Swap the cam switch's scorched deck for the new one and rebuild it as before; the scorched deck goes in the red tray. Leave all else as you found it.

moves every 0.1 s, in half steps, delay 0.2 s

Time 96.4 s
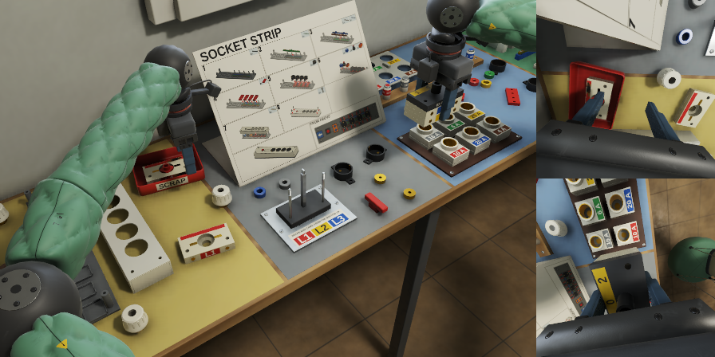C542 R576652464500600500556500417056e693615419 L450670449499600500538500407073e429621325

L557494391e462502439
L551494395e468502446
L547496400e472506452
L538502423e481506466
L530510441
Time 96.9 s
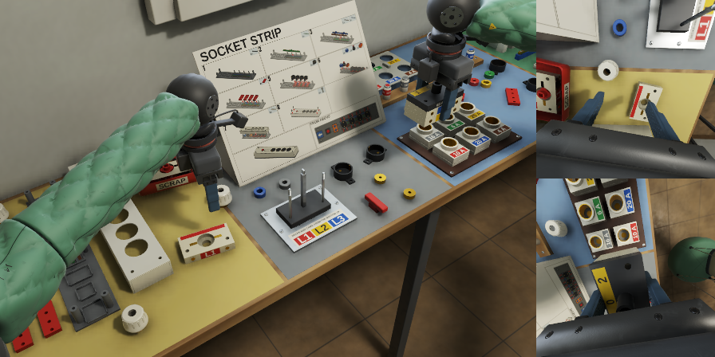C542 R577652464500600500556500417056e693616419 L464668421499600500538501407073e416618305

L517516468
L506520485
L500514494
L500504496
hold
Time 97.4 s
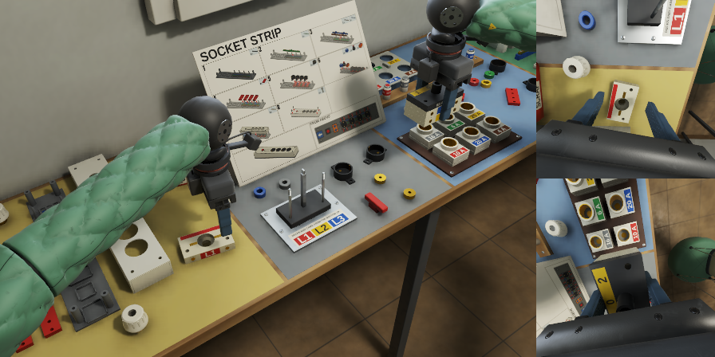C542 R576652464500600500556500417056e693616419 L470672410500600500538500407073e412619298

hold
hold
hold
L498512499
L498528499
L497544497
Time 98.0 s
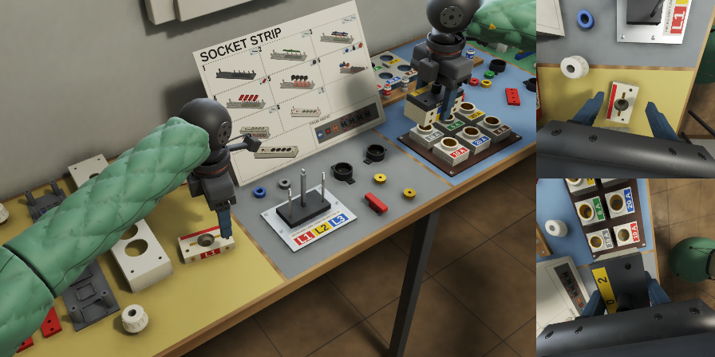C542 R576652464500600500556500417056e693616419 L470673410500600500538500407073e412620297

L497552497e498528510
L499548497e500524511
L501534498e502518512
L501516498e502518512
Le503510510
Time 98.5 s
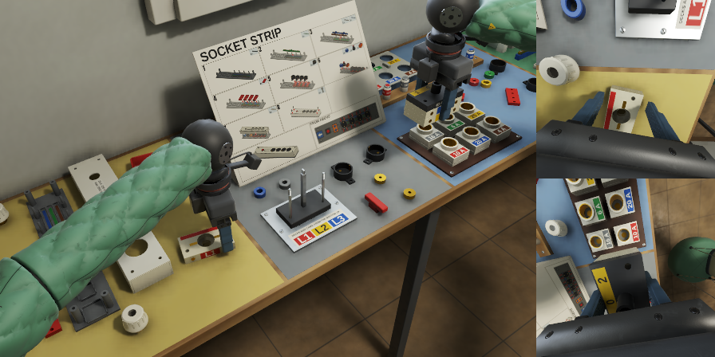C542 R576652464500600500556500417056e693616419 L469685411500600500538500407073e411625298

L499498497
L499498497500500500460
L499498497500500500460
L499498497500500500460
L502498496500500500490
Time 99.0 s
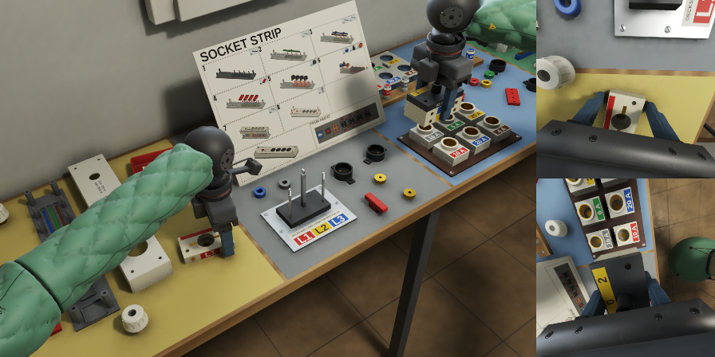C542 R576652464500600500556500417056e693616419 L469687411500600500538500407056e411626298

L502498496500500500490
L499498497500500500490
hold
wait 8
L502488496
L502472496
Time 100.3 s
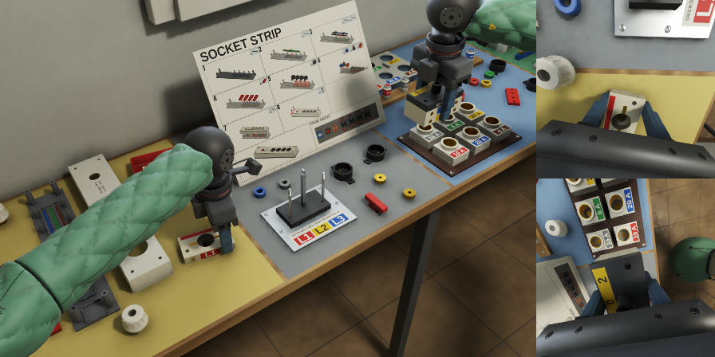C542 R576652464500600500556500417056e693616419 L469687411500600500538500407056e411626298

L499448497
L501426498
L508412501e514466514
L519412508500498500500e521460523
L538408518502496501500e530458538
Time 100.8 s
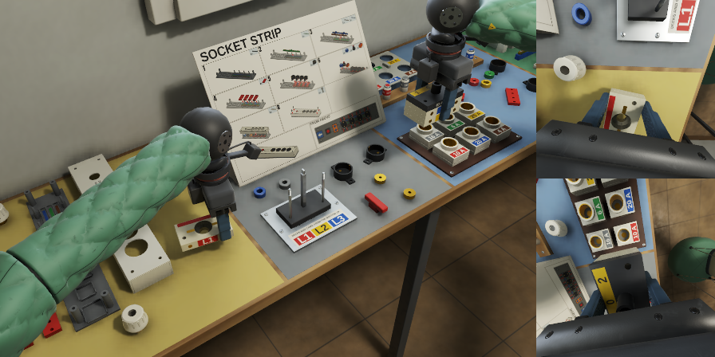C542 R576652464500600500556500417056e693616419 L470675411500600500538500407056e412622298

L556416527500492500500e537464552
L578430536500490500500e548468569
L590456543500488500500e556476581
L603472548500488500500e562484588
L607480550502486501500e567486590
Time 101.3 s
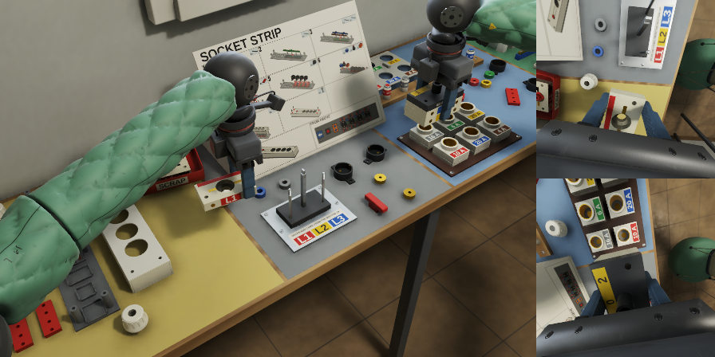C542 R577652464500600500556500417056e693616419 L484655418500600500543500410056e419610306

L602486546503486499500e568490583
L593488542501488498500e565492574
L573496534501492498500e554500563
L553504524502494501500
L526514511
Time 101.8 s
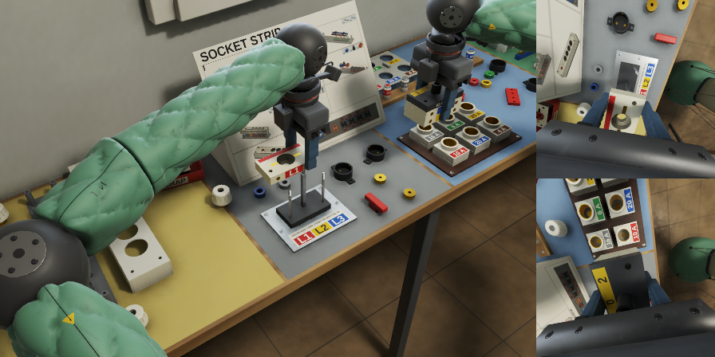C542 R576652464500600500556500417056e693616419 L511651431500600500554499416056e436604326

L510518502500498500500
L503512499
hold
hold
hold
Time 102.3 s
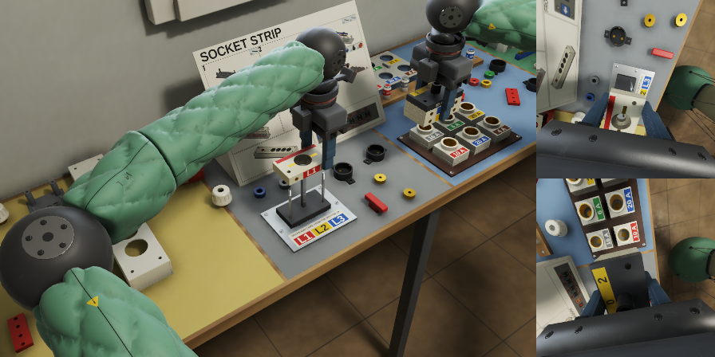C542 R576652464500600500556500417056e693615419 L516655433500600500556500417056e440605332

hold
hold
hold
L497494497
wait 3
L502500496
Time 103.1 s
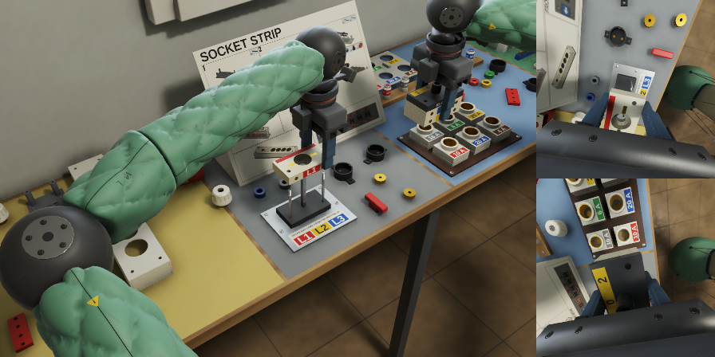C542 R576652464500600500556500417056e693615419 L516655433500600500556500417056e440605331

L502502496
L499506497
L499506497
L499506497
L500506496
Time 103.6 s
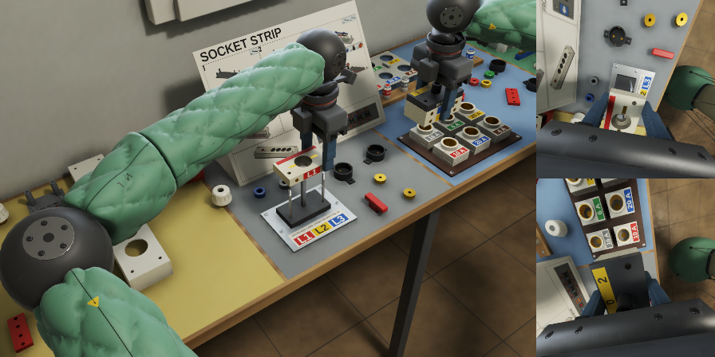C542 R576652464500600500556500417056e693615419 L516656433500600500556500417056e440606332

L500508496
L499508497
L499508497
L499508497
L499508497
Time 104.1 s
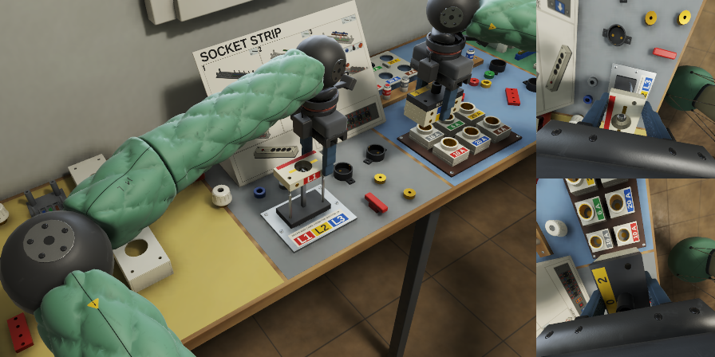C542 R576652464500600500556500417056e693615419 L516659433500600500556500417056e440608332

L499508497e506512511
L499508497e506512511
L500508496e505508509
L500508496e504512510
L499508497
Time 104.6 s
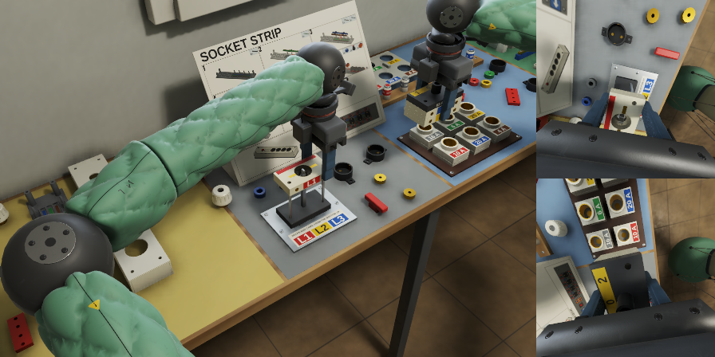C542 R576652464500600500556500417056e693615419 L516663433500600500556500417056e440609332

L499508497
L499508497
L502508496
L502504496
L499500497
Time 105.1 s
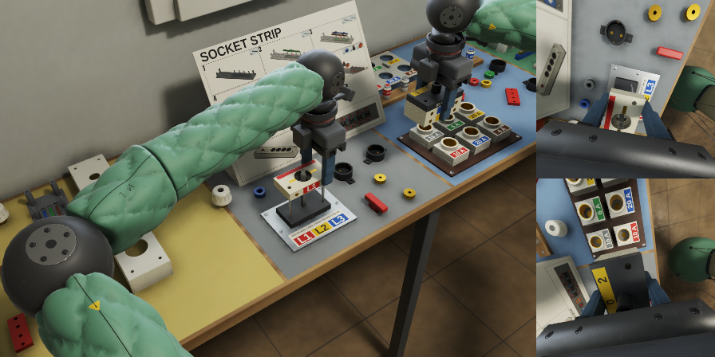C542 R576652464500600500556500417056e693615419 L516666433500600500556500417056e439610332

hold
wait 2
L499508497
L499522497
L499534497
L499540497e504524512
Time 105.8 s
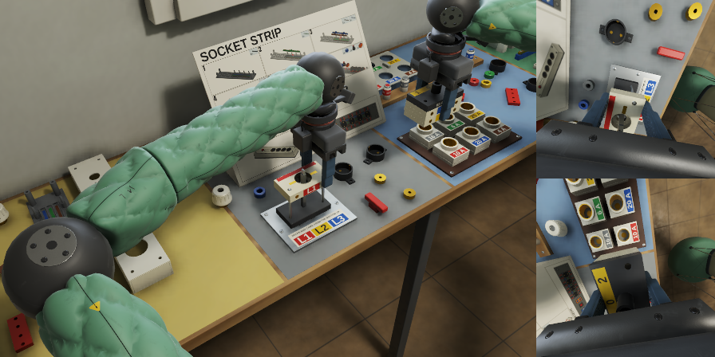C542 R576652464500600500556500417056e693615419 L516667433500600500556500417056e439611333

L502544496
L502540496
L499530497
L499518497
L500508496
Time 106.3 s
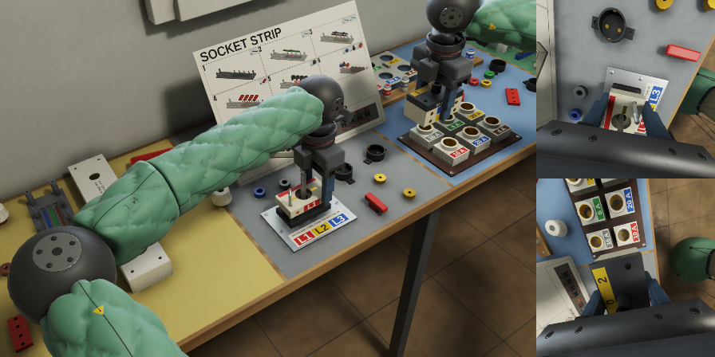C542 R576652464500600500556500417056e693615419 L517678433500600500556500417056e438616334

hold
L499496497
hold
L499496497500500500517
hold
hold
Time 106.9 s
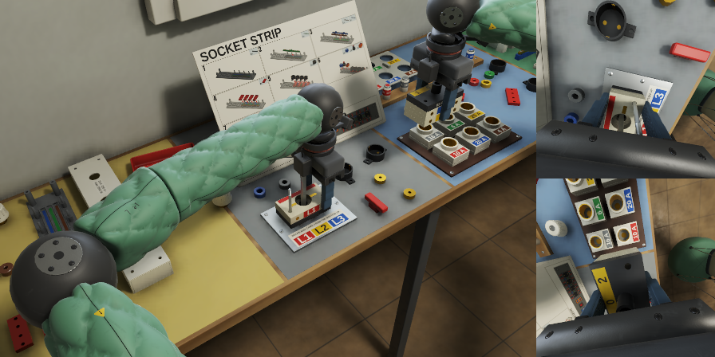C542 R576652464500600500556500417056e693615419 L516681433500600500556500417056e438618334

hold
L501494498
L501484498
L499466497
L500440496e511480505
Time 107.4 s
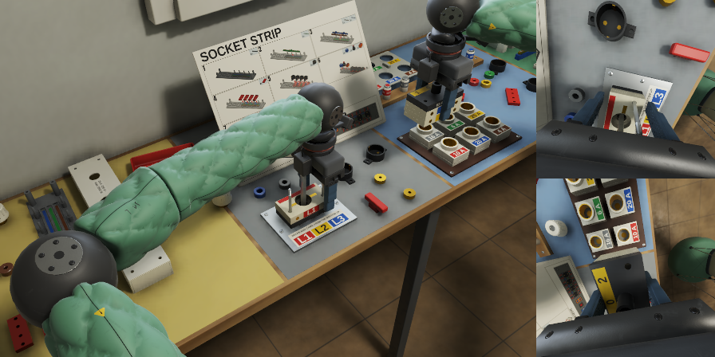C542 R576652464500600500556500417056e693615419 L516681433500600500556500417073e438618334

L500418496e513468501
L499406497e514466502
L496408498500500500460e514470502
L489424500e514476503
L478446502
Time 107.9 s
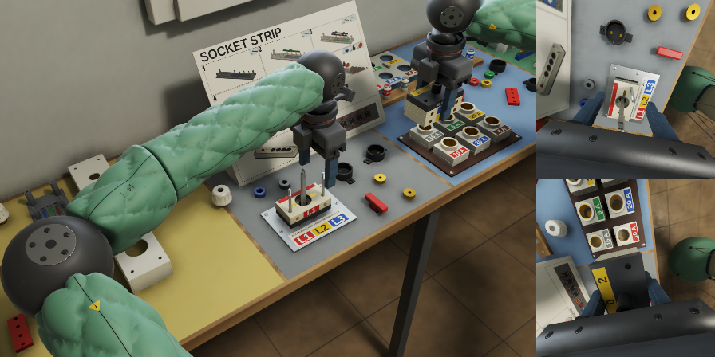C542 R577652464500600500556500417056e693615419 L516660433500600500556500417073e440608332

L448472505500502500500
L422494507501506498500
L392508512501508498500e471528482
L377514515500508500500e473528482
L373518515501508503500e474530483
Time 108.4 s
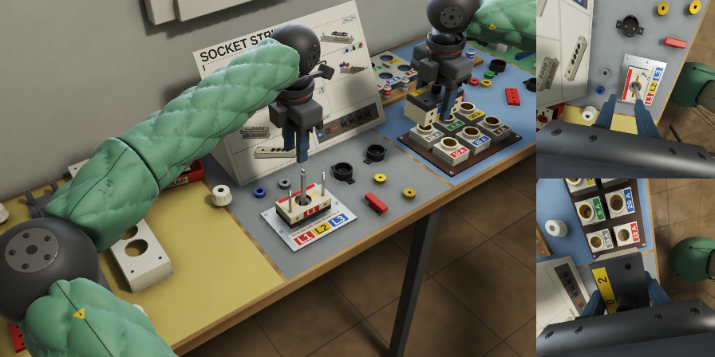C542 R576652464500600500556500417056e693615419 L503654435501600500553500415033e437607328

L370524517501508503500e476536486
L371526519500508500500e481538492
L376524523500508500500e490534503
L378522535502508501500e501534518
L381518549502510501500e516532535
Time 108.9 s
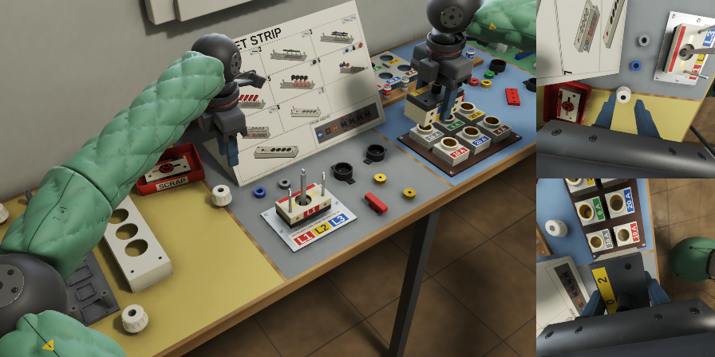C542 R576652464500600500556500417056e693615419 L470661441501600500547499412033e428613321

L388514558502510501500e531530551
L396510564501508503500
L415512556501506503500
L437516544502506501500
L462520524
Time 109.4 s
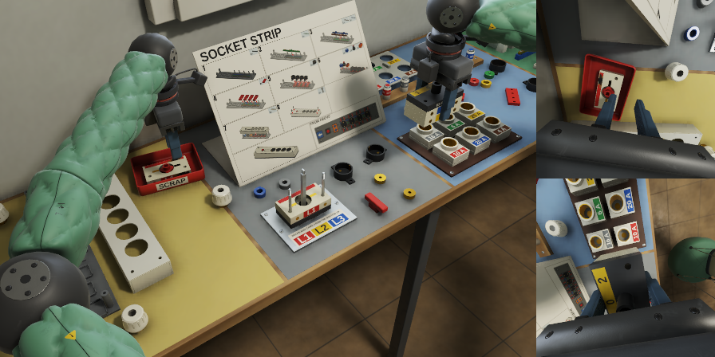C542 R576652464500600500556500417056e693616419 L440666456501600500539499408033e431619327

L484524508
L496514500
hold
hold
hold
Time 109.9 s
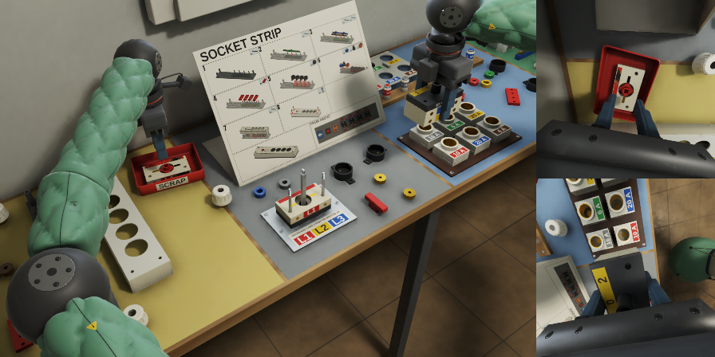C542 R576652464500600500556500417056e693615419 L433671461500600500538500407033e435624333

hold
hold
L502508496
L502520496e514516523
L502536496
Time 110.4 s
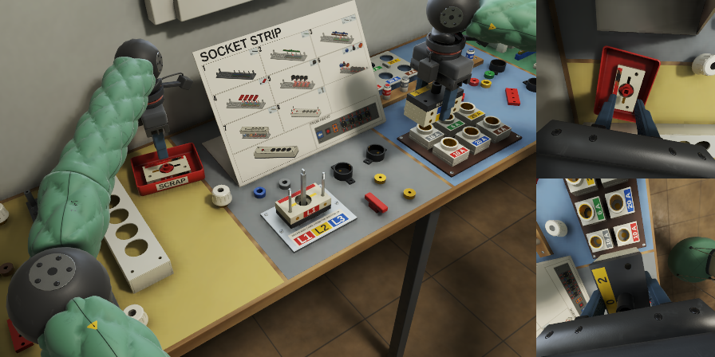C542 R576652464500600500556500417056e693615419 L433671461500600500538500407033e435624333

L502544496
L502540496500500500500
L499526497
hold
L502502496
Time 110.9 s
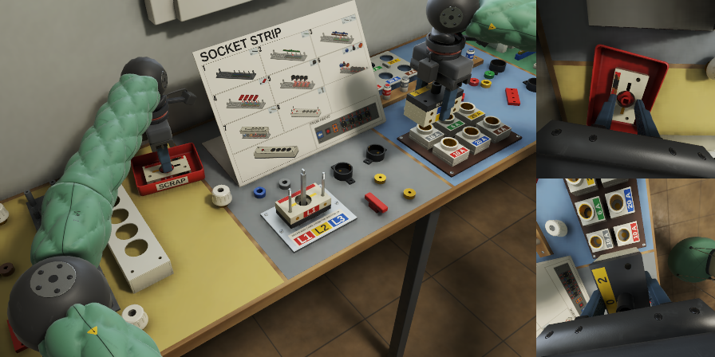C542 R576652464500600500556500417056e693615419 L434681461500600500537500407033e434628333

L502496496
L500498496500500500467
hold
hold
hold
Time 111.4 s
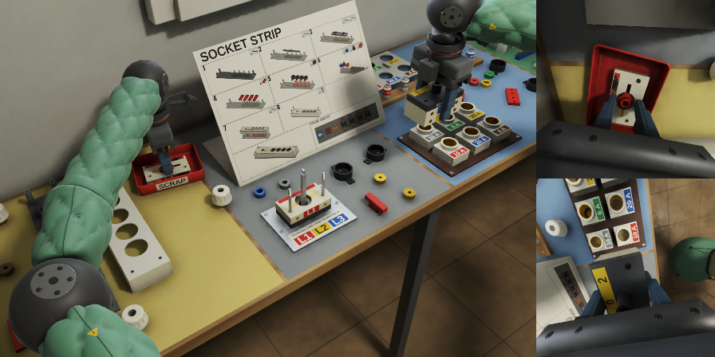C542 R576652464500600500556500417056e693615419 L434682461500600500538500407015e434629332

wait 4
L501484498
L502466496
L505444493e520482515
L512430486500498500500e517472511
L534434470500496500500e503476497
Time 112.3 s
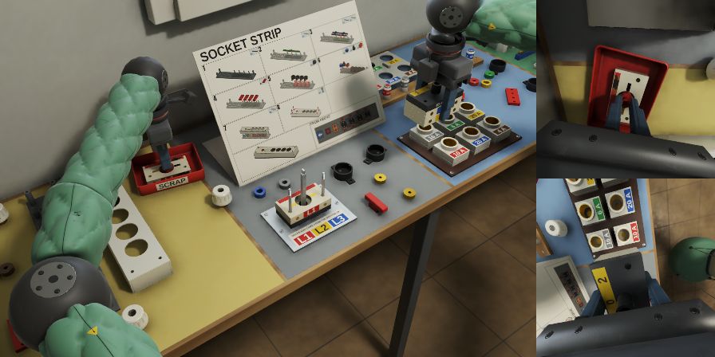C542 R576652464500600500556500417056e693615419 L434678461500600500537500407014e434626332

L556450453500494500500e489482480
L577468438500492500500e479490472
L594474432499492497500e481490473
L608472436499490497500e490488483
L615468445498490499500e502482494
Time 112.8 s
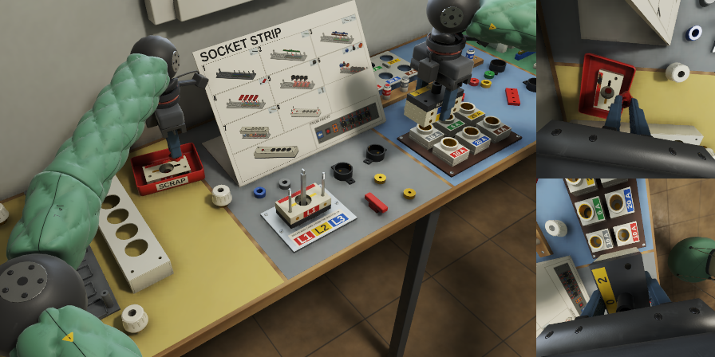C542 R576652464500600500556500417056e693615419 L445665452499600501542501409014e430619325

L619462456498490499500e513482510
L621458463499490497500e520482519
L620460464501490498500e525478523
L625464464500490500500e530476527
L618470466500490500500e531482530
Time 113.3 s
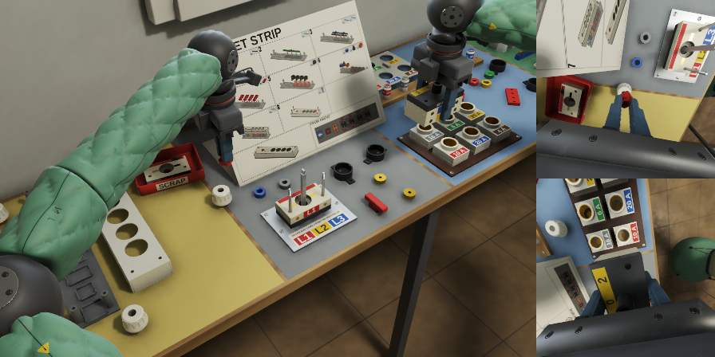C542 R577652464500600500556500417056e693615419 L475657439500600500549500413014e428612320

L615476467499490497500e532486532
L590488474499492497500e527492528
L568498480501494498500
L538510487
L516518492
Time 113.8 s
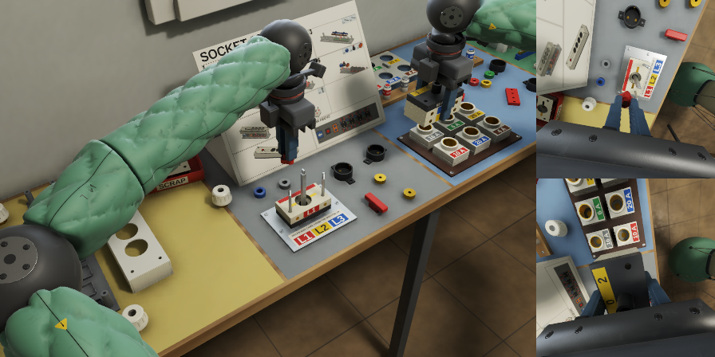C542 R577652464500600500556500417056e693615419 L504651430500600500557500418014e435604324

L504514495
hold
hold
hold
hold
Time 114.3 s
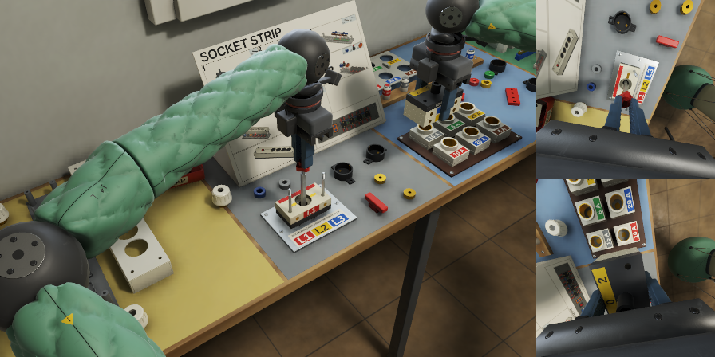C542 R576652464500600500556500417056e693615419 L510654429500600500558500418014e435605326

hold
hold
L497500497
L497502497500502500500
L499506497
L499506497
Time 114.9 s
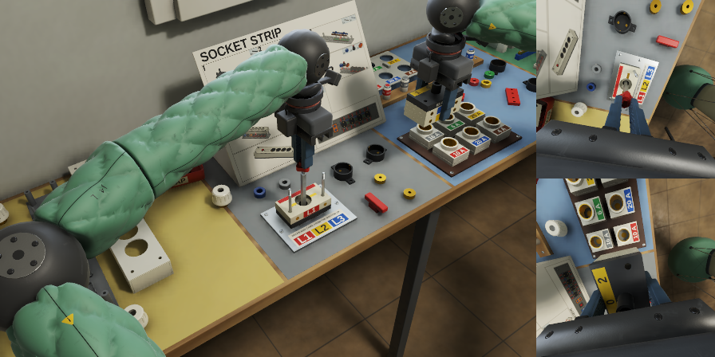C542 R576652464500600500556500417056e693615419 L510654429500600500558500418014e435605326

L500508496
L500508496
L499508497
L499508497
L501508498
